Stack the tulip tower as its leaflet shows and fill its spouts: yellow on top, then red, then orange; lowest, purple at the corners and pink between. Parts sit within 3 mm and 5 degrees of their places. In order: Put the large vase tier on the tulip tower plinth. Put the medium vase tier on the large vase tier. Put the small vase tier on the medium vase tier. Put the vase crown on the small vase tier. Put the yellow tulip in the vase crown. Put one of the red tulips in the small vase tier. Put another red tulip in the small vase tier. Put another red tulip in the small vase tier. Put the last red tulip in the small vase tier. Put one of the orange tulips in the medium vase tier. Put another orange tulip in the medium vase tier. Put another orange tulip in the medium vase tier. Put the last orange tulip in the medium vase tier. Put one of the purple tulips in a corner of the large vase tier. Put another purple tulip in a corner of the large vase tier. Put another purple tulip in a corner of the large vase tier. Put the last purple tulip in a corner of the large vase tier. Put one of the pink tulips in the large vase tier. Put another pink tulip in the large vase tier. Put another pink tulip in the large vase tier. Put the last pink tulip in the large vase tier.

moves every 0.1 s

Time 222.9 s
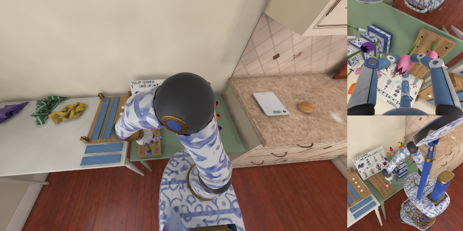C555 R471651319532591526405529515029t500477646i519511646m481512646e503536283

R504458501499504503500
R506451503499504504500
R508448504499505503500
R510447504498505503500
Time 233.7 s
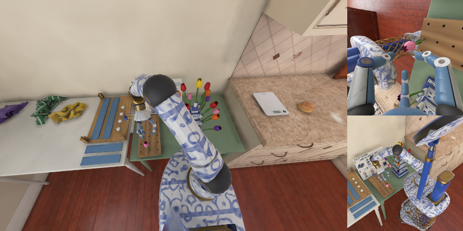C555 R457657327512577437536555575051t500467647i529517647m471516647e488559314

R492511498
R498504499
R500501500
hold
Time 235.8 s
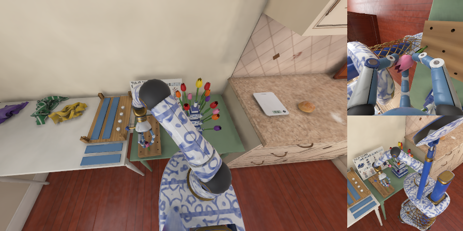C555 R457671319511576436538556574032t500476648i522513649m480512648e485563315

R501499500t500504497i493496495m505497496
R501497500t500506496i490495494m507496495
R500490500i490494495
R500482500t500505498i491495496m507497497
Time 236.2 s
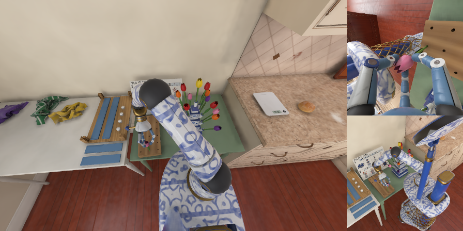C555 R457669319511576437538556574031t500477646i522513647m480511646e485562314

R500474500
R501469500500500500500i492495497
R500473500m507498497
R500481500
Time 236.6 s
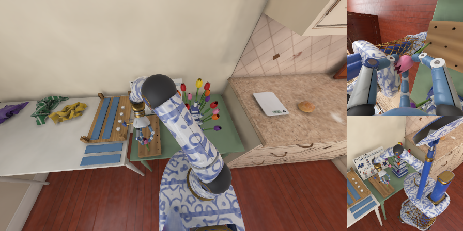C555 R457657319510577437538555574032t500477646i522513647m480511646e489555311

R500490500
hold
hold
hold
hold
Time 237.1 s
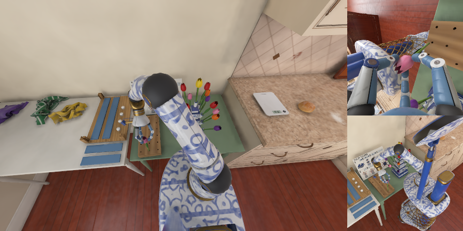C555 R457655319511577437538556574032t500477646i522513647m480512646e490554310

R509495497502502501500
R520489494504504501500
R534483489507505502500
R544480486510507502500t500506498i490494496m509497497
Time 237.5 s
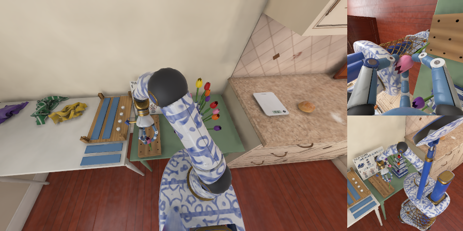C555 R465651316506580441541552575032t500477646i522513647m480512646e497546304

R549478485512508502500t500507497i489493495m510496496
R551476486512508501500i488493495
R550474488512509501500t500507497
R550473490513509502500m510495496
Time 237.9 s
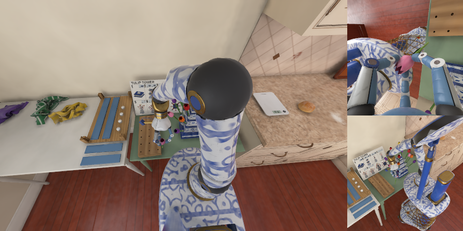C555 R486641311496590456550540577031t500478646i522513647m481512646e519531285

R551475493512509502500
R552478498511508501500
R553484503510507500500
R554490507509506500500e533505462
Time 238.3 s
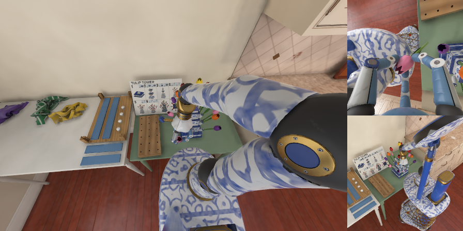C555 R507632310488596474558528576031t500478646i522513647m480512646e541528262

R555495510508506500500
R554501513507505500500
R546510517506504499500
R537517519505504499500i487494494m511496496
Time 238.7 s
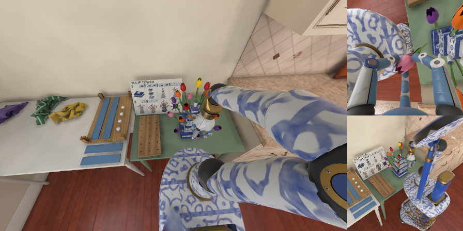C555 R529633315484598485564522574031t500478646i522512647m480512646e546530255

R522518517
R509516512502501499500
R503512508
R501509506
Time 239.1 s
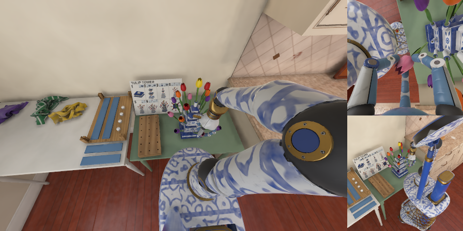C555 R535640321484598489566519573030t500478646i521513646m480512646e542529263

R500508505t500504499i489495496m510497497
R500507505t500503499i491495496m508498497
R500504503
hold
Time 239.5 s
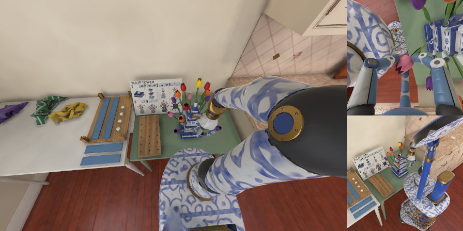C555 R535643322484598489566519573031t500477646i522513646m480512646e540528268

hold
R498503505502501499500
R497506509504501498500
R499507507
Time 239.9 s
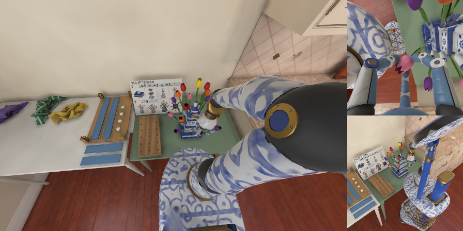C555 R535644325486599492567516573031t500477646i522512646m480512646e539528269

R501507503i489496496
R502508502
R502509503
R500512504501500500500
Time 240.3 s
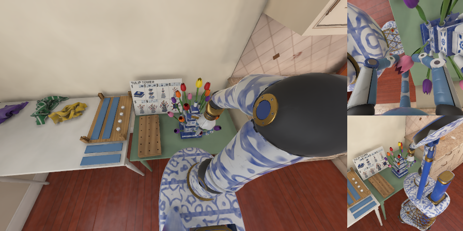C555 R535648326486599492567515573031t500477646i521513646m480512646e537528273

R499514505502500500500
R499517505504500500500
R499519505504500500500t500504498i489494495m510498496
R500516505503500500500t500505498i487494495m511497496
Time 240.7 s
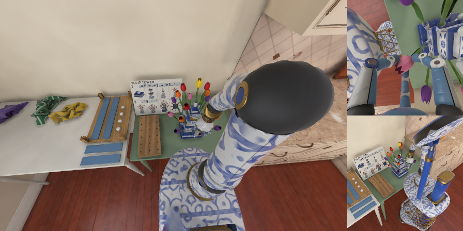C555 R535655328486599496567512573031t500478646i521513646m480512646e532529281

R500511505t500506498i487494494m512497496
R500506502t500504499i488495495m510498497
R500502501501500500500t500503499i491497497m509499497
Rt500504499i490496497m510499497
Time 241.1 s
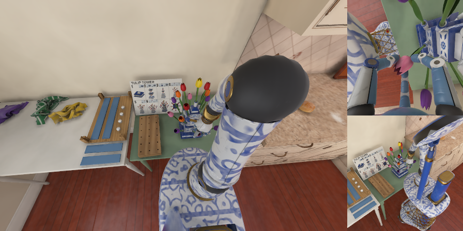C555 R535658330486599498567511573030t500477646i520512645m479511646e531530285

Rt500506498i489496496m512499496
Rt500505498i491497497m509498497
Rt500502499i497499499m503500499
R500500501t500499500i500501500m500501500
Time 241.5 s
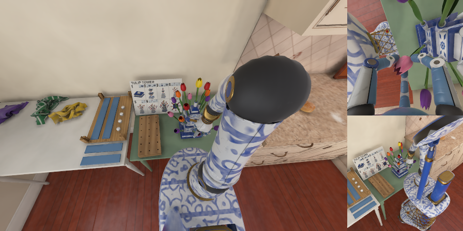C555 R535658330486599498567510573032t500476646i521512646m478510646e531530284

Rt500499500i501501500m499501500
R500499500t500498500i502501500m499502500
Rt500498500i502502500m498502500
R500497499t500494500i506504500m495504500
R501490498t500493500i506504500m494504500
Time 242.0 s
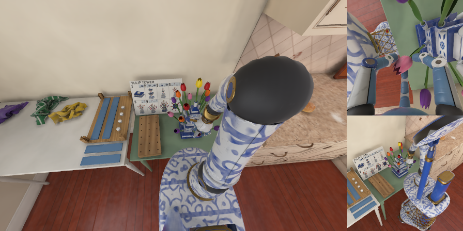C555 R535657329486599498567510573039t500472646i524514646m476513646e531530283

R502481497i505503501m495504500
R502471496
R501464495t500499500
R497458494
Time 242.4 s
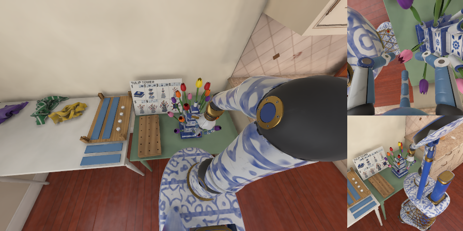C555 R536646328486599499567510574050t500467646i528516646m471516646e539528269

R492453494e526504457
R486451495e522506464
R481452496e515506473
R478453498e510506481
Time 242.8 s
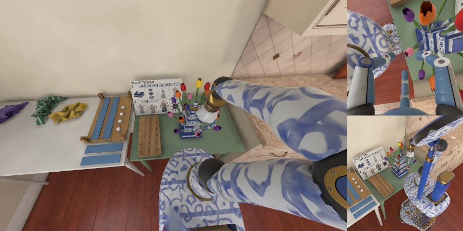C555 R530625326486599499567510574050t500467646i528516647m471517646e548531252

R478453499
R478453501
R478453503
R478454503
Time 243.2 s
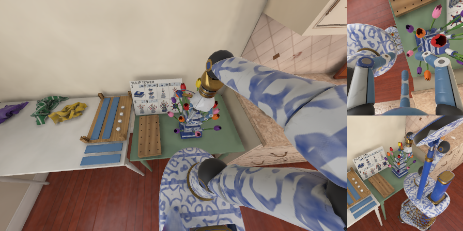C555 R521605326487599499567510574050t500467646i528517647m471517646e550532248

R479457502
R483466501
R488476501
R494487500
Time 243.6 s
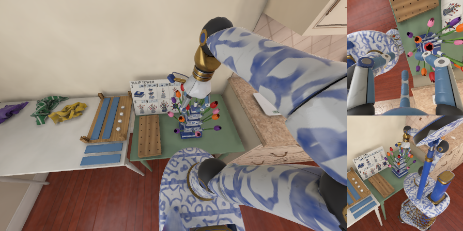C555 R514590326486599498567510574050t500467646i528516647m471517646e548531250

hold
hold
hold
hold
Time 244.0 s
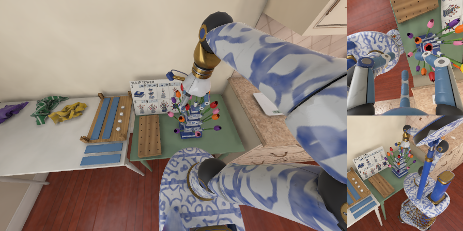C555 R513589326486599498567511574050t500467646i528516647m471517646e548531250

hold
hold
hold
hold
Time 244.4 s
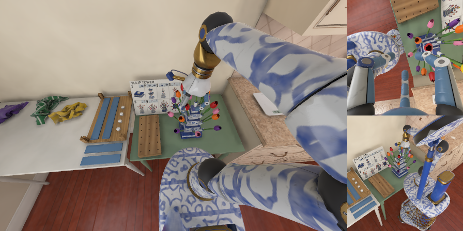C555 R513589326486599498567511574050t500467646i528516647m471517646e548531250

done
